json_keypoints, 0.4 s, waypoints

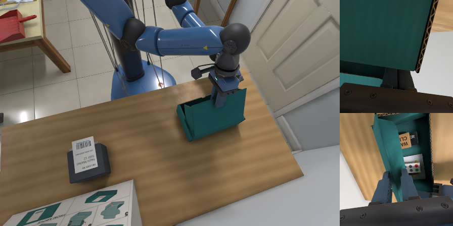R 591 68 176, 30 -8 -95, -92 24 -31, 22. L 623 180 103, 96 -22 -18, 22 98 1, 6. Base. Camera 697 -230 699, -27 23 -93, 53 85 6
{"right": {"points": [554.4, 78.4, 289.6, 609.9, 63.1, 182.2, 571.1, 73.4, 169.0]}, "left": {"points": [507.4, 205.4, 125.3, 625.4, 192.5, 103.4, 619.6, 166.8, 103.2]}, "base": [0.0, 0.0, 0.000]}

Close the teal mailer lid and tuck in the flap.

{"right": {"points": [555.1, 79.4, 284.0, 613.0, 63.9, 177.6, 571.8, 75.3, 163.1]}, "left": {"points": [478.3, 215.0, 128.0, 598.0, 209.4, 106.1, 588.6, 168.2, 106.0]}, "base": [0.1, -0.2, 0.001]}
